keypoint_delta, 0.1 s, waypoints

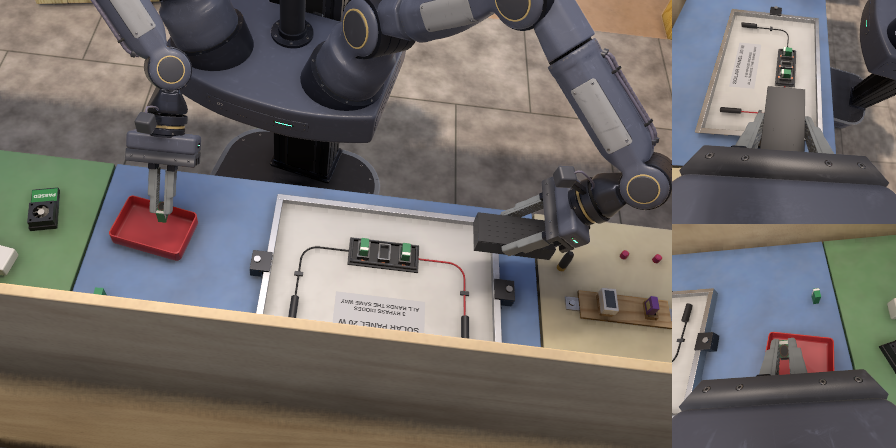R -230 942 632, -6 72 -69, -100 -1 8, 12. L 340 903 579, -65 75 7, 10 0 99, 54. Camera 1816, 5 84 54, 100 -6 0

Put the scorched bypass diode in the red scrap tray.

R480502502489499500511500498 L501500502497501487500500507
